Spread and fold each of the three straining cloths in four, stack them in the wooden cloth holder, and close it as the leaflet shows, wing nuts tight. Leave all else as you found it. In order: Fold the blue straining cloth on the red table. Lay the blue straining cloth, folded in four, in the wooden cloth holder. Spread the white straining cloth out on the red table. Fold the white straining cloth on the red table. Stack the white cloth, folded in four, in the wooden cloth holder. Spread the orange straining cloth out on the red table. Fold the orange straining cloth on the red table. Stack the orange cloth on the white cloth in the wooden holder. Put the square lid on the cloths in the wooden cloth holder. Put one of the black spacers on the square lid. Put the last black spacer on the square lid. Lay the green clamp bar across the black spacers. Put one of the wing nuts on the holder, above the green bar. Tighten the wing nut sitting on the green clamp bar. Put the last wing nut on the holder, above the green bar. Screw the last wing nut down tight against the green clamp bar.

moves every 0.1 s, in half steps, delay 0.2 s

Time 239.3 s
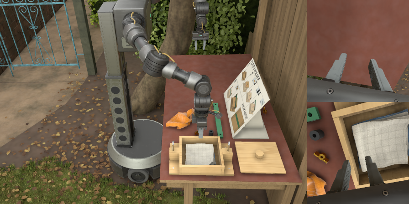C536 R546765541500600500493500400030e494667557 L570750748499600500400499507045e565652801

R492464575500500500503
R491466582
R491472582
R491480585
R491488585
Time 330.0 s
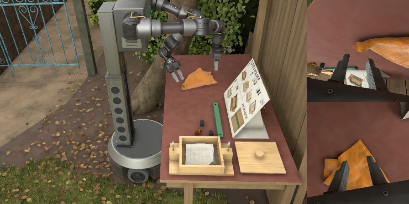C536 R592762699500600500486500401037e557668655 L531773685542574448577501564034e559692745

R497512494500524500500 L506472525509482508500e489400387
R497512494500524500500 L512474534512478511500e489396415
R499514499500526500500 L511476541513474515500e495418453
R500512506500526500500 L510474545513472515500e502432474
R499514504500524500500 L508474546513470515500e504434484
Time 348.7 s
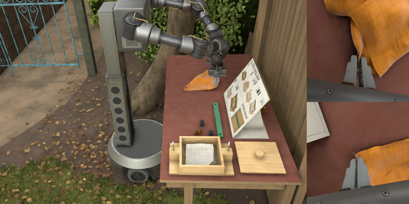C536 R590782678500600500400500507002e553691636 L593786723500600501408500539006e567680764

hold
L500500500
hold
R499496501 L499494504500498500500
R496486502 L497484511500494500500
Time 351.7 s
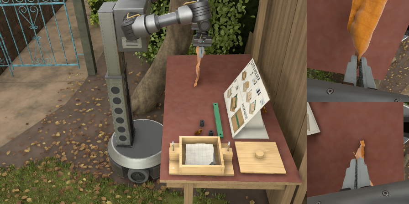C536 R562728682496600501400496507002e552636627 L566728742496600500400496507006e563637798

R462460502502500507500 L462458502502500507500e480448503
R459462502502500507500 L460460504500500508500e482460508
R456462505500500508500 L456462505500500508500
R456464505500500508500 L453466505500500508500
R453466505500500508500 L452468507500500508500
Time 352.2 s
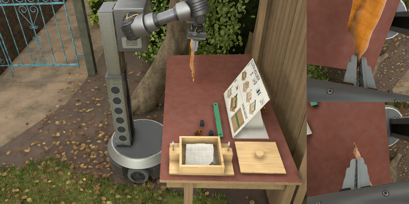C536 R552717683490599501401490507002e549628625 L556717743490599501401490507006e558626800

R456472503500500508500 L458472504500500508500
R466478501500500508500 L466478501500500508500
R480488501 L479486499
R492496500
L499500501
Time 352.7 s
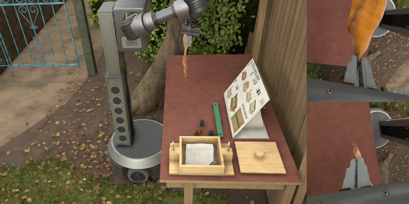C536 R542710684483599501402483506002e546623624 L546710744483599501402483507006e555621803

hold
hold
hold
hold
hold
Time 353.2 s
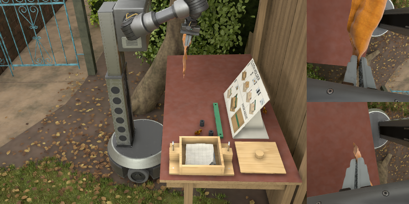C536 R541710684483599501402483506002e546623624 L545710745483598501402483507006e555621803

hold
hold
hold
hold
hold
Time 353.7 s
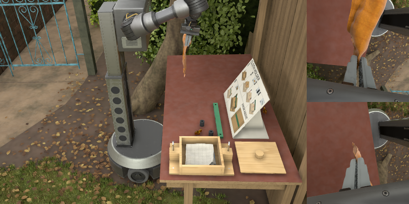C536 R541710684483599501402483506002e546623624 L545710745483598501402483507006e555621803

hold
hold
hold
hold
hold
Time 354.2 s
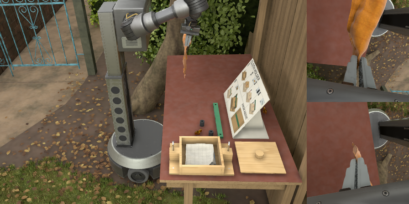C536 R541710684483599501402483506002e546623624 L545710745483598501402483507006e555621803

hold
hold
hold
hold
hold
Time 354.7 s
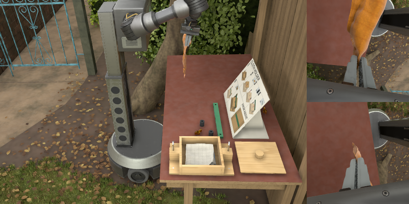C536 R541710684483599501402483506002e546623624 L545710745483598501402483507006e555621803

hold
R483502503500500503500 L484502502500500503500
R468506508500500506500 L468506505502500507500
R452512513502500510500 L452512510502500510500
R445516511502500513500 L445516511500500511500e503512508
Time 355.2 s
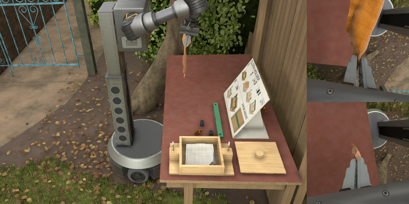C536 R539710684482598501402482506002e546623624 L543710745481598501402481507006e555621803

R448522508500500514500 L448522508500500511500
R455526507499500513500 L455526507500500511500
R462532505500500511500 L463534504500500514500
R469538504502500513500e513534504 L470538502500500514500
R480540501502500510500 L479538502502500510500
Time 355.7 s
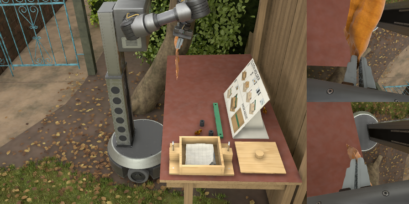C536 R526716687472596502404472506002e549629626 L530715747472596502404472507006e557625804

R490536499500500506500 L490536502500500506500
R507530498 L507530498500500500500
R527524498500500497500 L524524498
R544520497500500494500 L542520499500500494500
R554518496500500494500 L555518497500500494500
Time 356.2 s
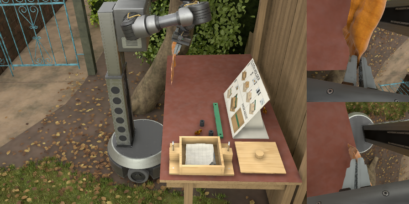C536 R524725687466594502406466506002e552638627 L528725747467594503406466506006e561635803

R558518497500500494500 L559518496498500493500e501502493
R559520496500500494500 L559520496498500493500
R555522494498500493500 L556522496498500493500
R551524496500500494500 L549524497500500494500
R547528497500500494500 L547528497500500494500
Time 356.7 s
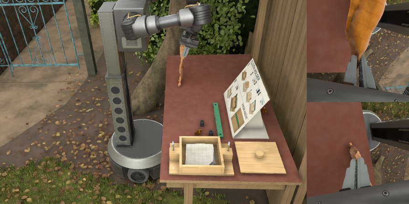C536 R538730686471596502405471506002e553640627 L543730746471596502405471507006e562637802

R544534497500500494500 L544532497500500494500
R542536496500500494500 L542536496501500496500
R541538498500500494500 L542538496500500494500
R541540498e506518514 L541540498500500494500
R541540498500500494500 L541540498
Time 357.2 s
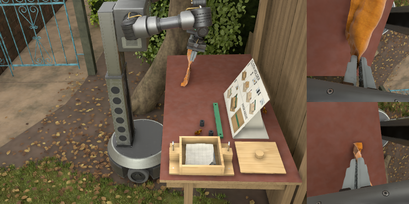C536 R550738685475597502403475506002e554645629 L554738745475597502403475507006e564642799

R541538498 L541540498500500494500
R541540498500500494500 L541540498
R541538498 L541538498500500494500
R540536496500502497500 L541536498
R540536496500502494500 L538536498498500496500
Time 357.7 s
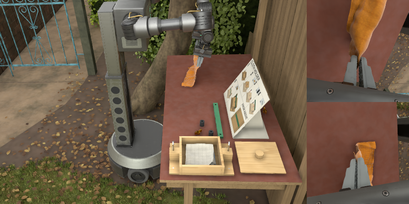C536 R561749684479598501402479506002e556651633 L565749745478598502403478507006e566649795

R538536498500500494500 L538536498498500496500e505518483
R538536498 L538536498500500494500
R540536499498500496500 L538536498
R538538498500500494500 L540536496500500494500
R538536498 L540536499
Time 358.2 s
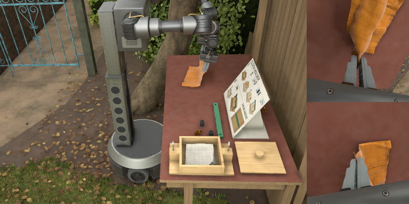C536 R571758684481598501402481507002e557657637 L575758744482598502402482507006e568655791

R538536498501500496500 L537536499
R538534498500500494500 L537534496498500496500
R537532496 L537534496500500494500
R535532498498500496500 L535532498500500494500
R534530499500500494500 L534530499
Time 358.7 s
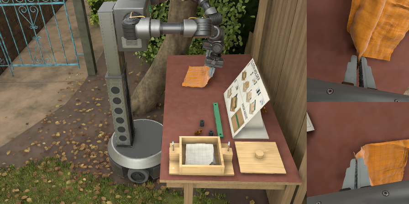C536 R581768683485599501401485507002e557665642 L586767743485599501401485507006e569662786

R534530499500500494500 L535528498500500494500
R534528496500500494500 L534528496500500494500
R532526498 L532526498500500494500e500530483
R532524498498500496500 L531526499e495532485
R531526499500500494500 L531526499500500494500
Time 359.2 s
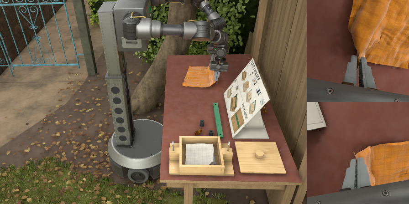C536 R590775682489599501401489506002e557672649 L595775743488599501401488507006e569669780

R531524499500500494500e491536524 L530524498
R530524498500500494500e491542527 L530522498500500494500
R527522498e488536533 L528522496500500494500
R528522496498500496500e488534536 L528522499500500494500e492534479
R528522499500500494500e485536541 L527520498500500494500
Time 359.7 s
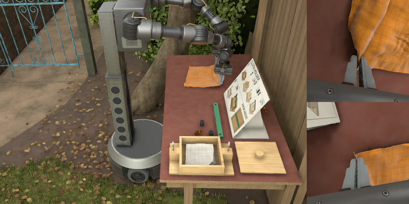C536 R599782682492600501401492507002e555680656 L603782742492600501401492507006e568676774

R527520498500500494500e484536540 L525520499
R521516498498500496500e487526534 L521514498498500496500
R516510498e488518522 L514510497500500497500
R508504500500500497500e496508507 L508504500
hold
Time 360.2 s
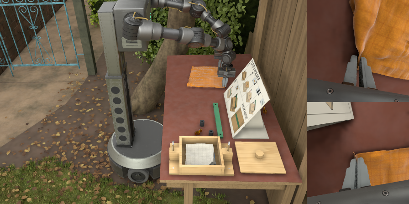C536 R605787681495600500400495506002e552689666 L609787742496600500400496507006e566683769

hold
hold
hold
R503500500500500500516 L503500500500500500511
R506498500500500500526 L504498498500500500521
R506498500 L504498498
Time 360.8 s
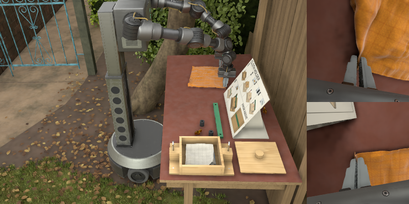C536 R605787681496600500400496507002e551690667 L610787742496600501400496507006e566684767

R506498500500500500525 L506498500500500500510
R506498500 L507498501
R506498500e501496499 L507498501
Re499502501
Re490516513
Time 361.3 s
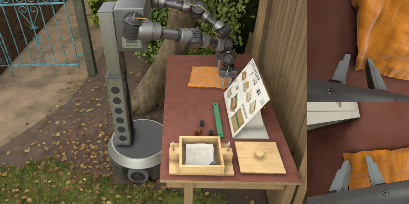C536 R607787681496600500400496507032e550692669 L611787742496600501400496507032e566684765

R500500500
Re504492493
Re509480481 L501500499500500500503
R501498499 L504498498
R503494500501500499503 L504494498
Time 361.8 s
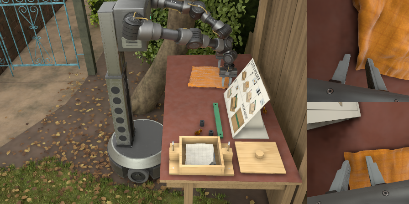C536 R607787681496600500400496506032e550692670 L611787742496600500400496507032e566684765

R504488501 L503488500
R506480500500500500500 L503480500
R504474498 L501474501
R501466499499502499505 L500464500500500497505
R493454499 L494452500
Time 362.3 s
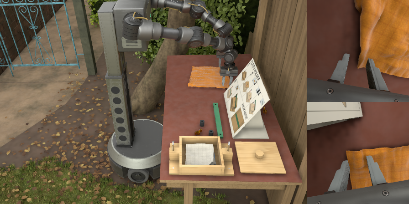C536 R608784681497600501400497506035e551689668 L612784742496600501400496507035e566683764

R483444500500500497505 L483444500500500497505
R473438502498498496500 L473438502498500496500
R465440502500500497503 L465440502498500496504
R458448504501500499500 L458450504
R452460504500500500504 L452462504500500500503
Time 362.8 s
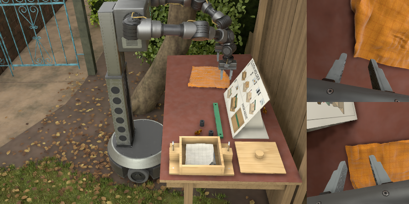C536 R605771681500600500400500507049e556674656 L609770742500600500400500507049e569672775

R444466504 L445468503
R434472503501500501503 L436472503500500500503
R424478505 L425478506
R432484505 L432482505
R459492502 L459490502
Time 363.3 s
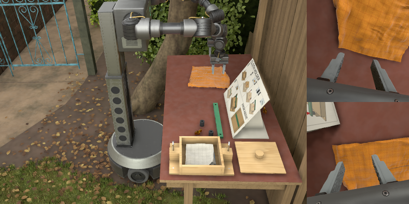C536 R591761682501600500400501507055e557664641 L595761743501600500400501507055e568664789

R487498502
hold
hold
hold
hold
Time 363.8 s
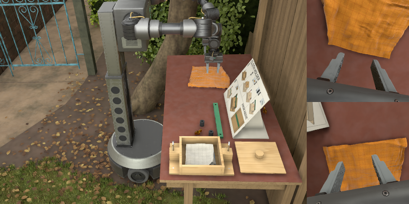C536 R584760683500600500400500507055e557662635 L588759743500600500400500507055e567662794

R497500500
R497500500 L499500499
hold
hold
hold
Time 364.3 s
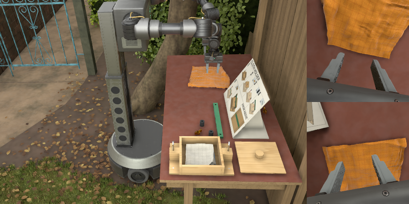C536 R583760683500600500400500507055e557662635 L587759743500600500400500507055e567662794

hold
R499508501 L499508501
R500524500e500520503 L500524500e500522500
R500540500e500536503 L500540500e503538497
R500538500e500536500 L500536500e503536497
R500530500e500530500 L501530499e500528500
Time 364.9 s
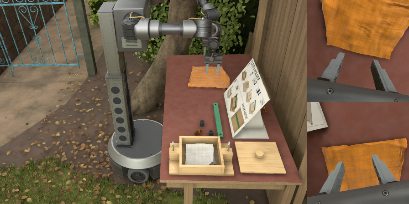C536 R583762683500600500400500507055e557664636 L587762743500600500400500507055e567664793

R500528500e500528500 L500528500e500528500
R499528499 L497530500
R500516500e500516500 Le501518499
R500510500 L500510500
Re500508500 Le500506503
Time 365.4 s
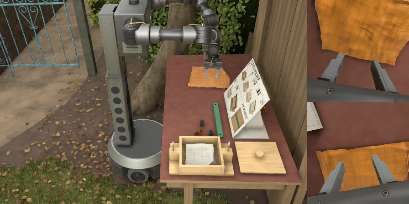C536 R583771683500600500400500507055e557672636 L587771743500600500400500507055e567672793

R500504500e501508499 L500504500e500508503
Re500508497 Le501506501
R500498500 L500498500
hold
hold
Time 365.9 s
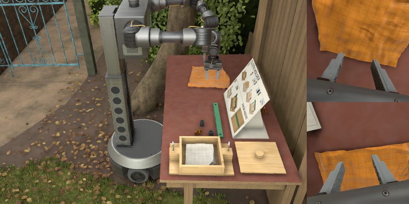C536 R583772683500600500400500507055e557675636 L587772743500600500400500507055e567675793

hold
R492502509500492500500 L504500498500506500500
R482500519500484500500 L508500497500514500500
R474500530500478500500 L514500494500520500500
R471500536499472499503 L517500494500526500503
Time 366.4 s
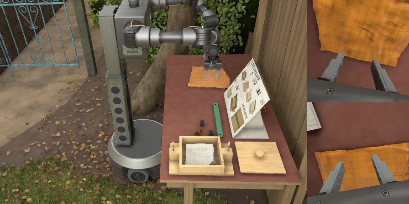C536 R583772683500600500400500505055e557674636 L588772743500600500400500508055e567674793

R468500539499470499500 L520502494500528500500
R470500540499470501500 L518502495500530500504
R470500540499470501500 L517502494500530500500
R471500542500468500500 L518502492500530500500
R473500540500468500500 L518502492500528500500
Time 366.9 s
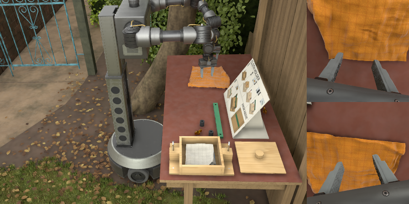C536 R575772693500600500402500481058e557674642 L592772742500600500405500531059e568674790

R476500540500470500503 L518502492500528500500
R477500539500470500500 L518502492500528500500
R478500540500470500500 L518502492500528500503
R480500542501470501500e497492538 L515504493500530500500
R481500540501470501500 L515504493500530500504
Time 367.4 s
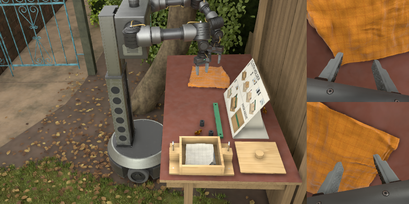C536 R569772703500600499411500455061e557673652 L597773740500600500416500554059e569673785

R483502541500468500500 L517504491500530500500
R484504546500466500503 L520504491500532500500
R484508548500464500500 L517508491500534500500
R484510551500462500504 L518508490500538500503
R486512553500460500500 L518510490500538500500
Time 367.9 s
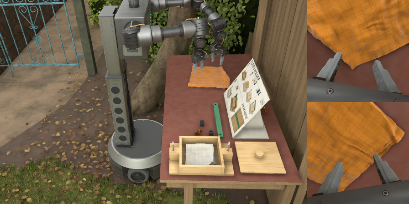C536 R564773714500600500427500431062e556672662 L601774738499600500434499575063e569673780

R487514554500460500500 L521512490500538497500
R487516551500462500500e487526548 L518514490499536499500
R488518547500464500500e485536541 L518514490500534500500e499520477
R491518541500468500500 L515514490500530500500e499524480
R492520537501472499500e487524534 L513518493500528500500
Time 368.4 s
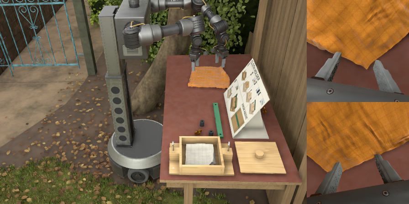C536 R560776728500600499456499410066e553675676 L606777735500600500463500593066e569675773

R494520530501480499500e489538517 L510516496500520500500
R495520520500486500500e492550509 L507516496500514500500
R497520509e494542503 L503518497e497524494
R499520501500498500500e496530499 L501520499e497526500
R500520500e497524497 L501520501
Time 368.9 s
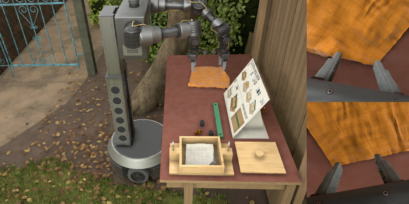C536 R559781736500600499477499403066e550684683 L609781733499600500484500599066e569679767

R500522500e496524499 L500522500
R499524499e494526500 L499524499
R501524499e494526500 L500524500
R500520500e494524497 L500520500
R500514500 L500514500
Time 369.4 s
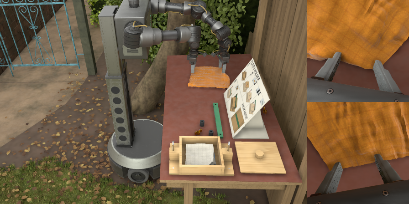C536 R559787737500600499478499402066e548692683 L610787733499600500485500599066e568685766

hold
hold
R500506500
hold
hold
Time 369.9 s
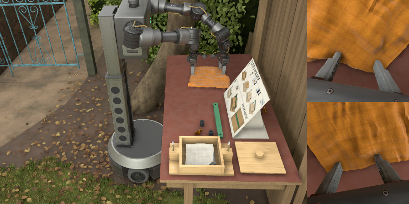C536 R559789737500600500478500403066e548695683 L610789733500600500485500599066e568687765

R497506500500498500500 L503506500500504500500
R493506502500494500500 L506506500500508500500
R490506502499492501500 L508506500500510500500e498514493
R490506502499494501500 L508506500501510501500e497516486
R490506499500494500500 L508506500501508501500
R489506500500494500500 L511506500500508500500
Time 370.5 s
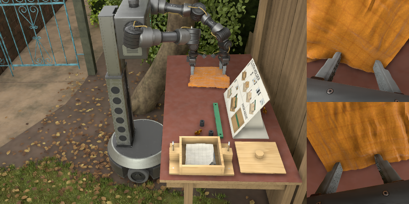C536 R557789737500600500481500402066e548695683 L611789733500600500490500599066e567688765

R489506500499492501500 L511506500501508499500
R490506502 L511506500501510499500
R489506500500494503500 L510506501500510500500
R489506500500492503500 L510506501500510500500
R489506500499492501500 L511506500501508499500e495514487
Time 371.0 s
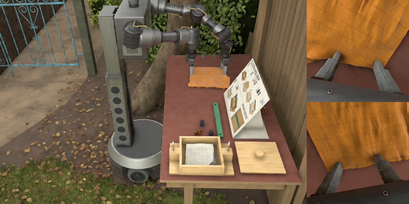C536 R555789737501600500486500401066e548695683 L613789733500600500497500600066e567689762

R487506502499492501500 L511506500501508499500e495518485
R487506502499492501500 L510506501500508500503
R489506500500494503500 L510506501500508500500
R492506500500496503500
R494506500 L504504501503502500497
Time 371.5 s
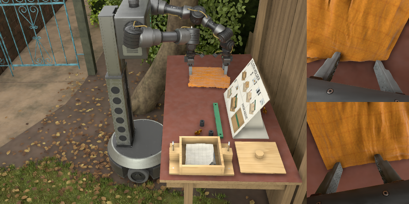C536 R553789737501600500492500400066e548694683 L615789733499600499505501600069e566691760

hold
hold
hold
hold
hold
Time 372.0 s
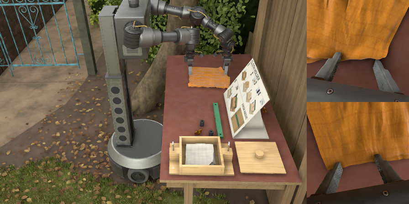C536 R553789737500600500493500400066e548694683 L615789732499600500507500600066e566692758

R497504500 L501504501
R497502500 L501500501
R497496500 L501496501501500499503
R499490499 L500490503501500499503
R501484499 L497484500500498500503
R503482497 L494480500500496500500
R504476490500506500500 L493476502500492500500
R507472481500510500500 L490474504500484500496
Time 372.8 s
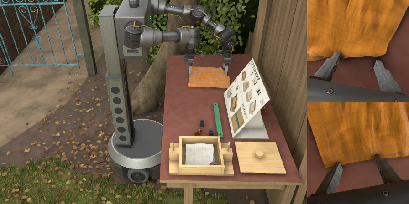C536 R553788737500600500493500400066e548693683 L615788733500600500507500600069e566690760

R509466473500514500500 L487472507500476500500
R512464467500518500496 L485468507500470500497
R513462460500524500500e519466460 L480464509500464500500
R513462457500526500500e519458463 L478464509500460500500
R512464459500526500500e516462463 L479468510500460500500
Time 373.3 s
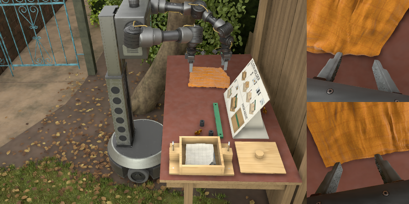C536 R555780732500600500483500401062e552689676 L613781734500600500490500600062e568684767

R513470460500526500497e513466466 L479472510501462501500
R515478461499526501500e509464470 L480478509500466503500
R515482464500526500500e509466473 L482482508499470501497
R513484469500524500500e508478472 L482484508500472500500
R513486471500524500500e506488470 L482484508500472500496e499482521
